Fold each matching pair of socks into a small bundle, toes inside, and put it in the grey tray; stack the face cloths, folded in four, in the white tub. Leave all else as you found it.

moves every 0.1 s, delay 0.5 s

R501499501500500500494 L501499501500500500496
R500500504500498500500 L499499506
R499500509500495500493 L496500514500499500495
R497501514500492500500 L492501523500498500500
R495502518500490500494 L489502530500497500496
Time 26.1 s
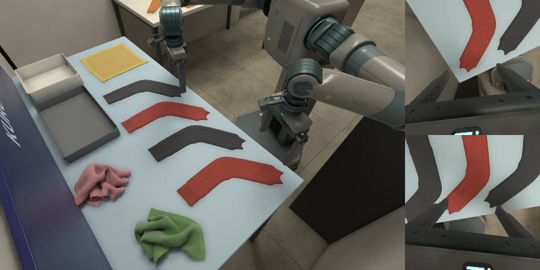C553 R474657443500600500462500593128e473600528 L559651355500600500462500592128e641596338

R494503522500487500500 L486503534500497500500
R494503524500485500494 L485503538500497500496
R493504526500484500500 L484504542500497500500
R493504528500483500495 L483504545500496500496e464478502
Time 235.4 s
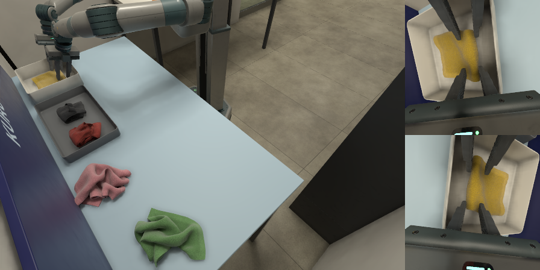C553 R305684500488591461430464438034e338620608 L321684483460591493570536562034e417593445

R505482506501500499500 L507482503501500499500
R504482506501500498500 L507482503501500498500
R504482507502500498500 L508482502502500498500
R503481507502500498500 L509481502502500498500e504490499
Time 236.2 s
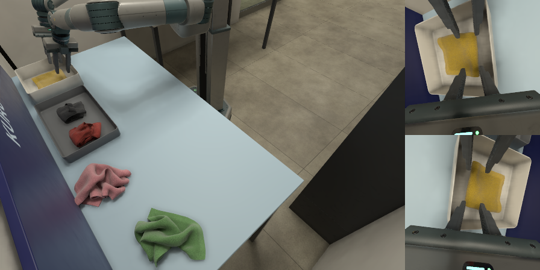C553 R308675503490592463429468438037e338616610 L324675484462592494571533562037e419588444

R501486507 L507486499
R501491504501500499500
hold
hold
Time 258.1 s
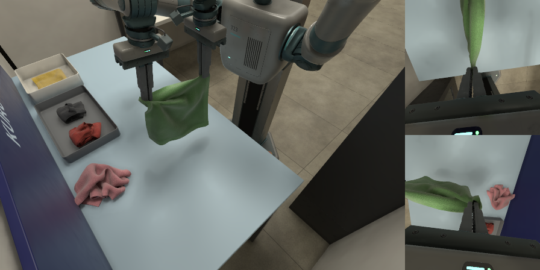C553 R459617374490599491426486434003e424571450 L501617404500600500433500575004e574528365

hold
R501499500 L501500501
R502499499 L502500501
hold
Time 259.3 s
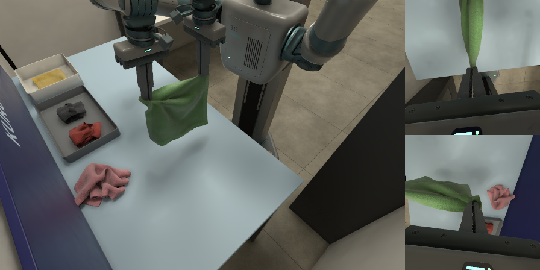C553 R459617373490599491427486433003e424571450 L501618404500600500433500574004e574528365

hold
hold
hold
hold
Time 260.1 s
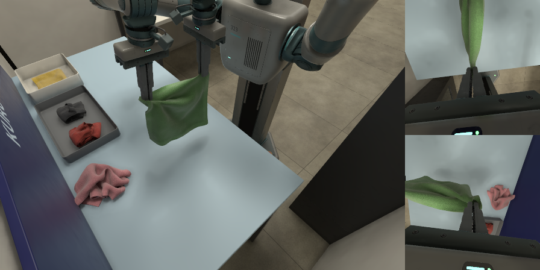C553 R459617373490599491427486433003e424571450 L501618404500600500433500574004e574528365

hold
hold
hold
hold
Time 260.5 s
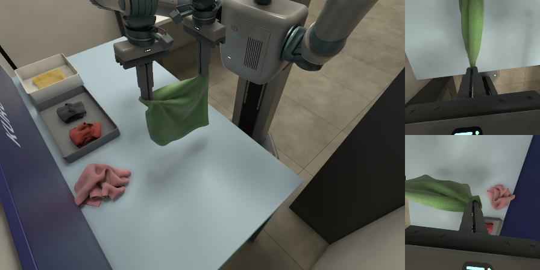C553 R459617373490599491427486433003e424571450 L501618404500600500433500574004e574528365

hold
hold
hold
hold
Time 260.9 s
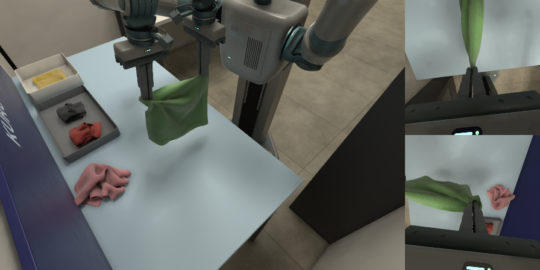C553 R459617373490599491427486433003e424571450 L501618404500600500433500574004e574528365

hold
hold
hold
R502505499 L503505500
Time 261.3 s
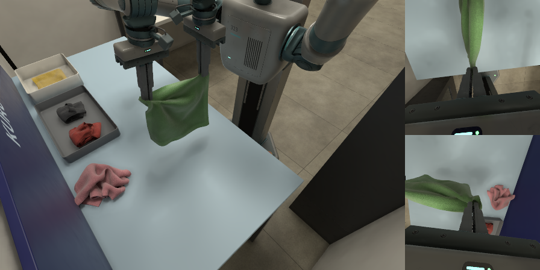C553 R459617373490599491427486433003e424571450 L501618404500600500433500574004e574528365

R503510497 L505510498
R505517495501500499500 L507517496
R506521493502500498500 L508521495
R507523492 L509523493
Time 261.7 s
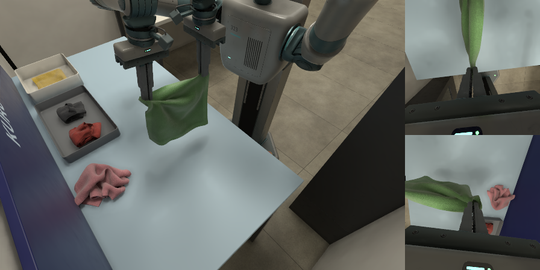C553 R459617373490599491427486433003e424571450 L501618404500600500433500574004e574528365

R509524490 L511524492e501507491
R510523489 L512523490
R513522487 L515522488
R516521484 L517521485
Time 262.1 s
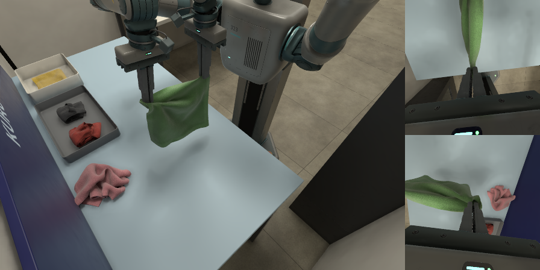C553 R460621372490599491427487433003e424574448 L502621403500600500433500574004e574529363

R518520481e513510479 L519520482
R520520478e516509477 L521520479
R522520476e518509476 L523520477
R524520475 L525520476
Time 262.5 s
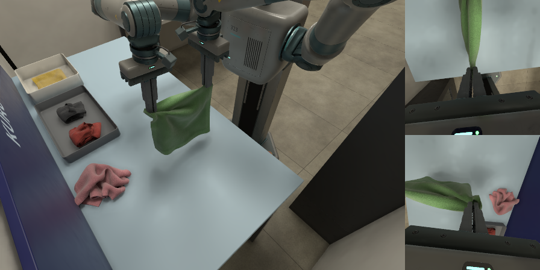C553 R462627370492599493426489433003e425577446 L505627401500600500433500574004e574531361

R524519475 L525519475
R524519475 L524519475
R523519476 L523519476e522514484
R522519477 L523520477e521514485
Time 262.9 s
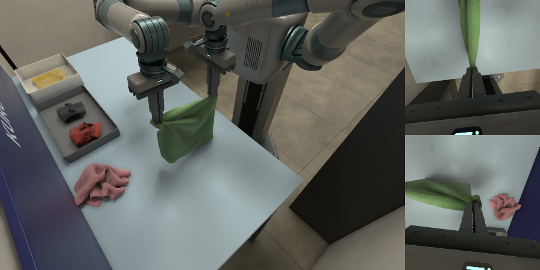C553 R467635363492599493426489433003e430581438 L511635395500600501433499574004e580535355

R522519478 L522519478e520514487
R521519478 L522519479e521516486
R521519478 L521519479e521519484
R521519478 L521519479e522526480
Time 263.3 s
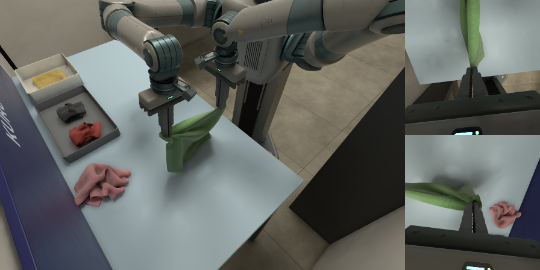C553 R475641355492599493426489433003e436584430 L518641387500600501433499574004e588539349

R521519479 L521519479e523532477
R520518479 L520519479499499500500e524532479
R519518480 L520519480e523530482
R519518481 L519518481e523531483
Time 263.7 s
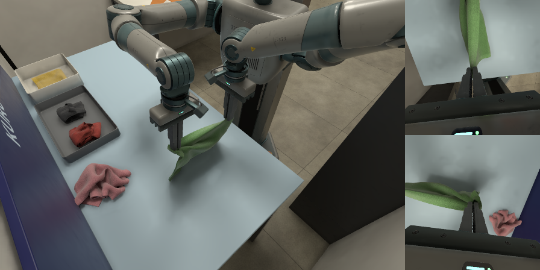C553 R481646349492599493426489433003e441586425 L524646380500600501433499574004e593542346

R518518482 L518517482e524534483
R517518483 L517518482e523534484
R517518483 L517518482e524536485
R517518483 L517518483e524537486
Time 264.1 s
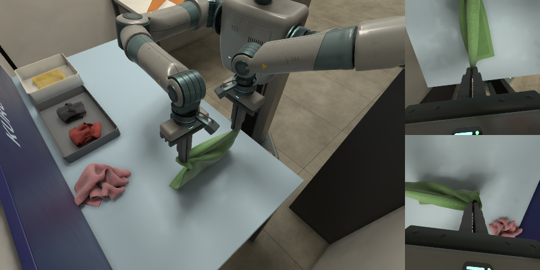C553 R487652342492599493426489433003e448590419 L530653373500600501433499574004e601550340

R516518483 L517518483e523534489
R516517484 L516518484
R514516485 L515517485
R512514488 L512514488
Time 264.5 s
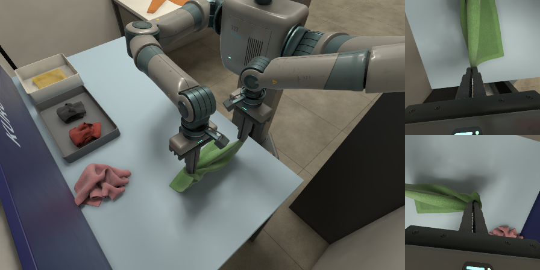C553 R493658335492599493426489433003e455594414 L536658367500600500433500574004e608560335

R510511491 L510511491e513519496
R506507495 L507507494e509515497
Le505510498
hold
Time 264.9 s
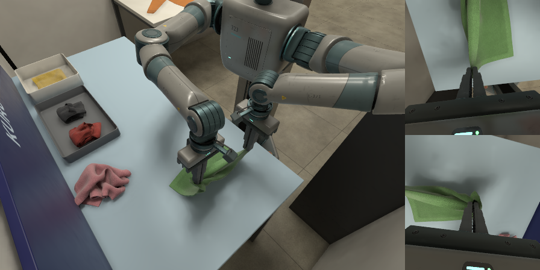C553 R498664330492599493426489433003e463598410 L541664361500600500433500574004e616570332

R500499501 L500499501
hold
hold
hold
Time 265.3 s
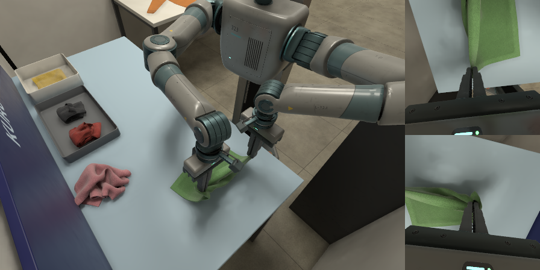C553 R501668326492599493426489433003e468601407 L544668358500600500433500574004e621575330

hold
L499498502
R499498502
hold
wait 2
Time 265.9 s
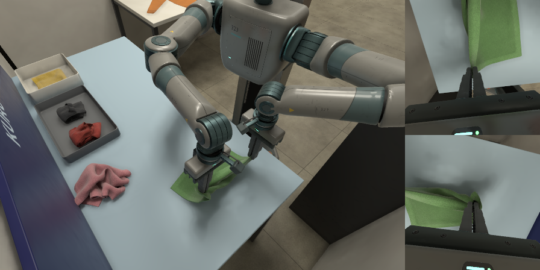C553 R502669326492599493426489433003e469601407 L545669357500600500433500574004e621576330

R498500503500499500500 L496499505
R496501504500498500500 L493499509500498500500
R494502506500497500500 L488499514
R493502508500497500500 L485499517500497500500
R492503509500497500500 L483499519500497500500
R492503510501496500500 L483500520500496500500
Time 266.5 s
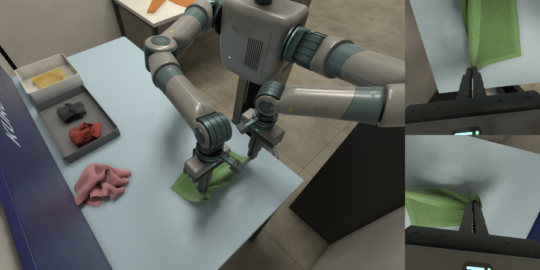C553 R501669326492599493426489433003e468601407 L545669357500600500433500574004e621576330

R490505511501496500500 L484501519500496500500
R490506512501496500500 L484503518500496500500
R488509513500497499500 L483505518501496500500
R487510514500497499500e481506509 L483508517500496500500
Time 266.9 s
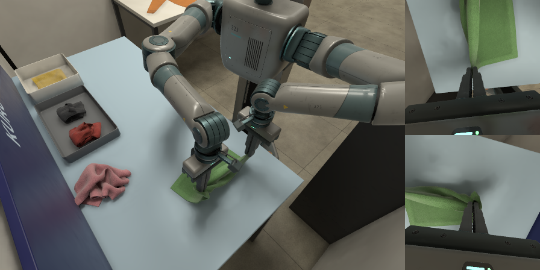C553 R500669327492599493428489432003e466601408 L542669360500600500431500573004e616575330

R485512515500497499500e481507508 L483511517500496500500
R485513515501496499500e483506508 L483514516
R486514515501496499500 L484515516500497501500
R486515514 L485516515500497500500
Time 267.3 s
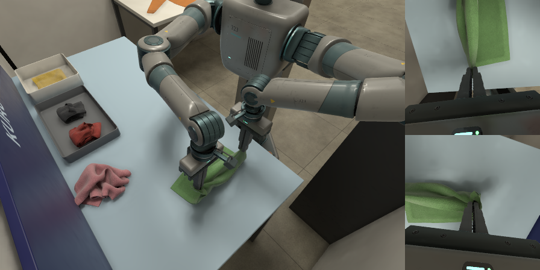C553 R497671330492599493431490428003e461603410 L536669366500600500428500570004e605572329

R488515513501497499500 L486515514500497501500
R488514512 L486516514500497500500
R489515512500497499500 L486517514500497500500e471508500
R490515511500497500500 L486518514500497500500
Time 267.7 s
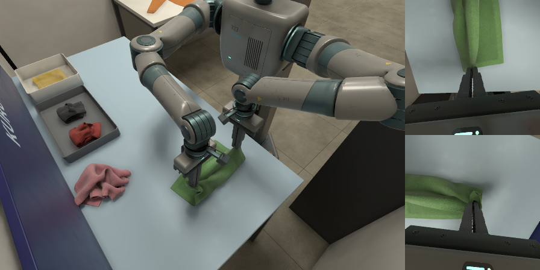C553 R492675334493600493433491426003e454604413 L531673371500600500426500567004e595573329

R490516511500497500500 L487519513
R491516511 L487519513500498501500
R491515510501498499500 L489519512500498500500
R492514509501498499500 L490518511500498500500
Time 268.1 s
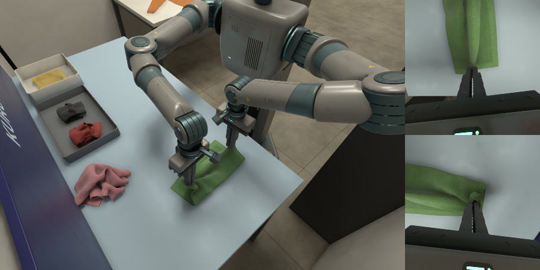C553 R489680337494600494435492424003e450607416 L526678375500600500424500565004e586575328

R493511508 L491515509500498500500
R494509506500498500500 L492512508
R496506505
hold
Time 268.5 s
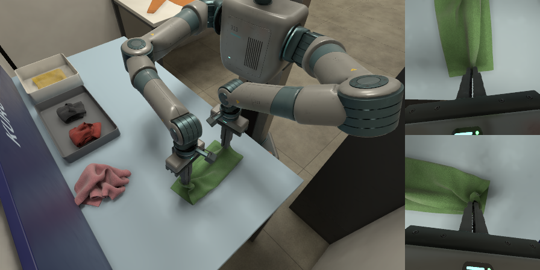C553 R486685340495600494437492423003e447609417 L523683378500600500423500563004e580578329

L499501502
L500500501500499500500
hold
L500499501
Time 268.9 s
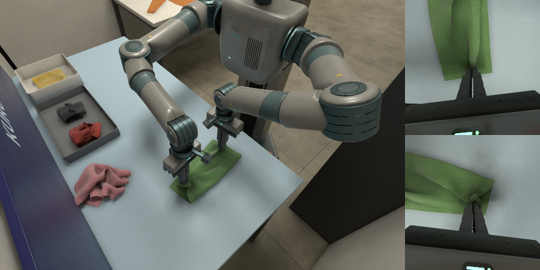C553 R484689342496600495439493421003e444612419 L520689381500600500421500562004e573582329

R499501501500500500510 L499499502500500500510
R499500500500500500506 L498499502500500500505
R498499499500500500505 L497500503500500500503
R498497498 L497500504
R497497497500500500517 L496500504500500500517
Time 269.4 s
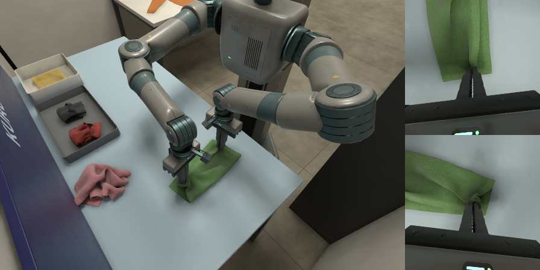C553 R483689343495600494439493421003e444612420 L519690381500600500421500561004e572582329

R497497497 L496500505
R497497497500500500509 L496500505500500500508
R496496497 L496500505
R497496497 L496499504499500500503
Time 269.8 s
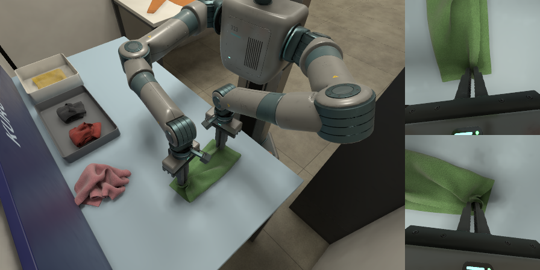C553 R483689342496600494439493421010e444613420 L519690382500600500421500561009e572583329

R497492498 L496496504
R498489498500500500504 L496493505500500500503
R498485499 L495490505500500500500
R498484500 L496488505
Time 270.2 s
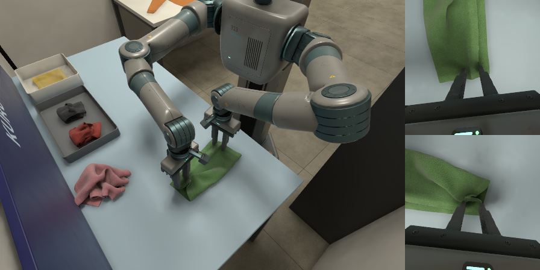C553 R482689341496600495439493421036e444612419 L518690383500600500421500561034e570583329

R499483504 L498486503500503500500e501489503
R499482507e495488503 L500484501500505500503e502492503
R499481510 L502483500500507500500e507487502
R498480512 L503482499500508500500
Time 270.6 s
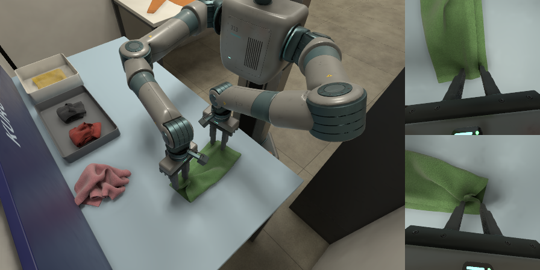C553 R481687340496600495439493421040e445611419 L516689383500600500421500561040e568582330

R498481513 L503482499500508500500
R498481513 L503482499500508500500
R499481512 L503482499500508500500
R498481512 L503482499500508500503
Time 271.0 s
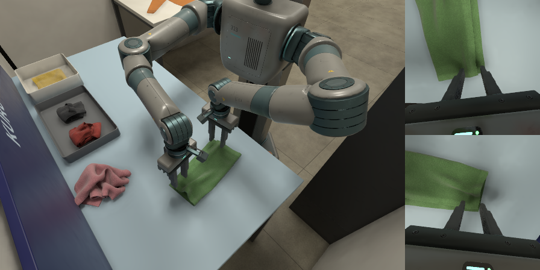C553 R481683340496600495439493421040e444609419 L516686384500600500422500563043e568579331

R500486509
R500491506 L501492500
hold
hold
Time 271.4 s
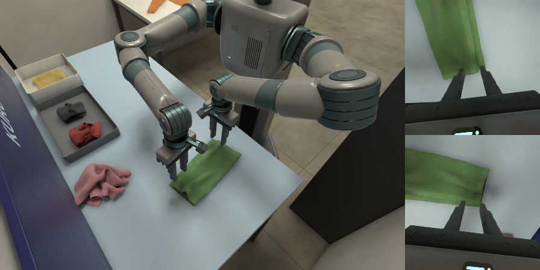C553 R480676344496600495439493421040e441604422 L517680384500600500428500570043e572574331

hold
hold
hold
hold
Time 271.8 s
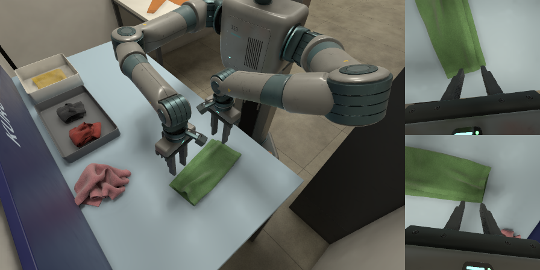C553 R480672346496600495439493421040e440602423 L517676383500600500432500574046e574573331

R500499503 L503499497500504501500
R499500506499501499503 L506498493500508501500
R499500508499501498500 L510497488501513502500
R499500510499501497500 L512497484501516503500
R500500511499501496500 L514497481502518503500
R500500513499501496500 L516497479502520504503
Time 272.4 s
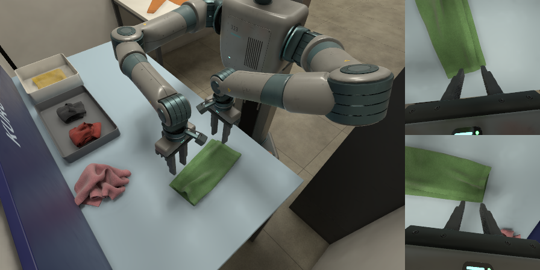C553 R480672346496600495439493421040e440602423 L517676383500600500433500574046e574573331

R499500514499501496500 L517497477502522504500
R500501515498501496504 L517496477502524504500e547510495
R500501515498501495500 L516496477501524504500
R501501514498501495500 L515496477501525504500
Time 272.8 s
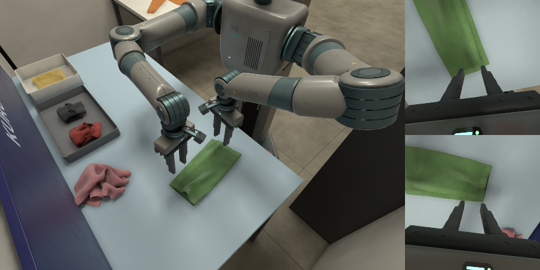C553 R480672348497600494438494422043e437603426 L520675379498600501443497582046e584575329

R502500513499501495500e488504512 L513497479501525504500
R503500513499501496503 L512497480501525504500
R504501512499501496500 L509498483501524504500
R505501511499500496500 L505498486500523504500
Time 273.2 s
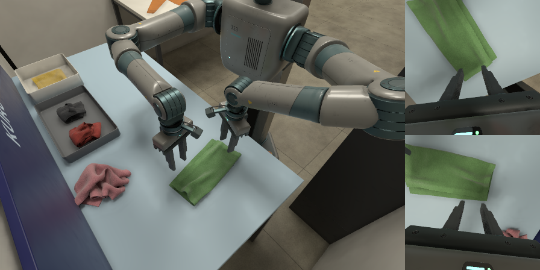C553 R479673352502600493437495422047e432604430 L525675372494600505464493593049e598578327

R508501510498500496500 L500499487499523504500
R510502510498500496500 L495500487499523504500
R513503510 L490501486499524504500
R515504510499501497500 L486502484498524505500e497507498
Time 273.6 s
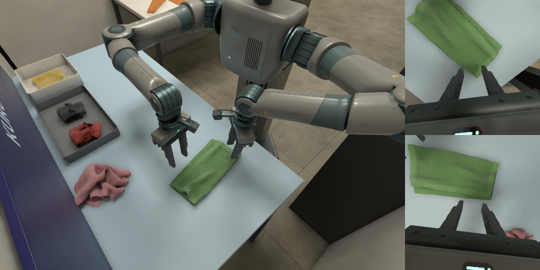C553 R480673355506599491436497423050e429605432 L529674365492599508486491599049e608581327

R518504510499500497500 L483504482498525506500e494506498
R519505511498500496500 L481504481498525507500e492508498
R520505511498500496500 L479506480498524507500
R520506510 L479506480498523506500
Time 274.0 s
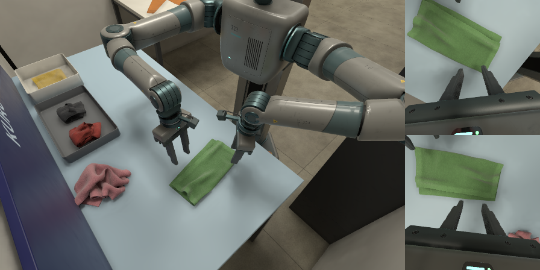C553 R482674358510599489436498423050e426607435 L529674361490599511511491599049e613584326

R519507508499501497500 L480508482498521506500
R518507507499500498500 L482508484498518505500
R514508506499500498500 L486509488498514504500
R511508504 L489509491498510503500
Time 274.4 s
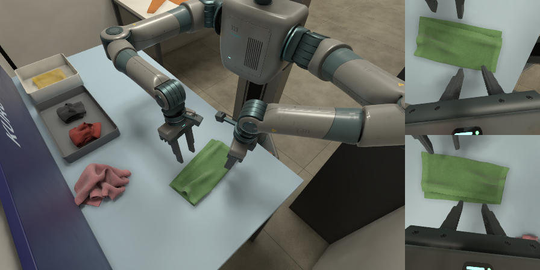C553 R488676361513598488436499424050e425609436 L524675355487598513540494591049e612587326

R508511502 L493511495499506502500
R506514500 L495513498
R504518499e503509497 L496517501
R503520499 L497520503
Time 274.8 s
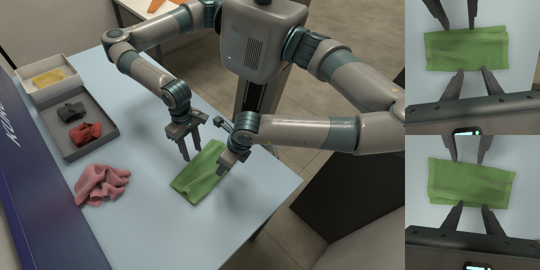C553 R493678363516598486435500424050e426611436 L519678349484598514558497582049e610590325

R502521499 L497521504e490508498
R503520499 L497520504
R502517499 L497517504
R502513500 L498513504
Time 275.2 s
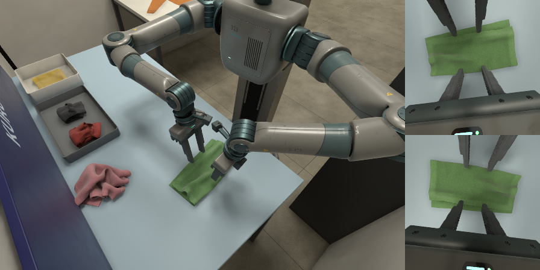C553 R496681364517598486435500424050e426614435 L516681347483597515565500576049e608592324

R501508500 L499508503
hold
hold
hold
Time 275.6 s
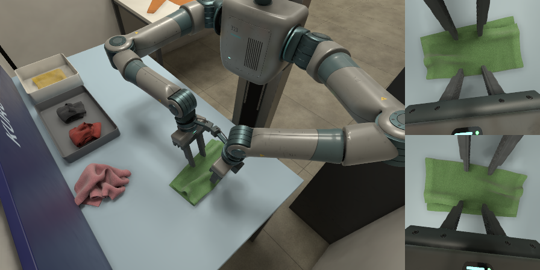C553 R497688363517598486435500424050e427618434 L515688347483597515565500576049e605595323

R500501501500500500492 L500501501500500500495
hold
hold
R500501501500500500503
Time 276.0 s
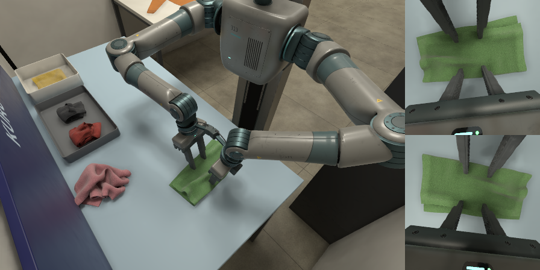C553 R497690363517598486435500424050e428619434 L514691348483597515565500576049e605596323

R500501501500500500497 L500501501500500500495
hold
hold
hold
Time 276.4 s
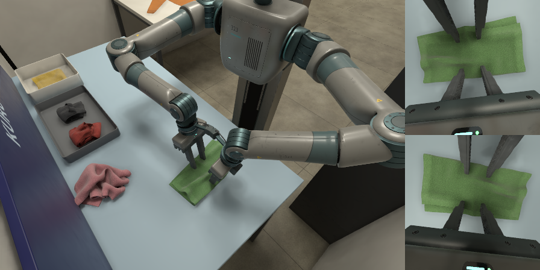C553 R497690363517598486435500424043e428619434 L514691348483597515565500576044e605596323

R500501501500500500493 L500501501500500500494
hold
hold
hold
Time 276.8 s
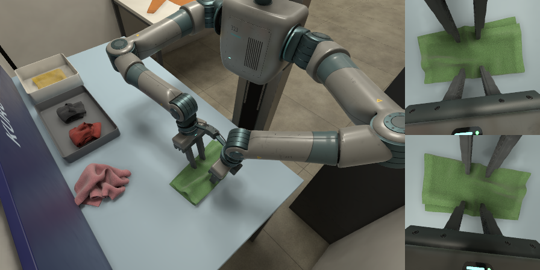C553 R497690363517598486435500424040e428619434 L514691348483597515565500576040e605596323

R500501501500500499496 L501501501500500500496
hold
hold
hold
R500502501500500500494 L500501501500500500494
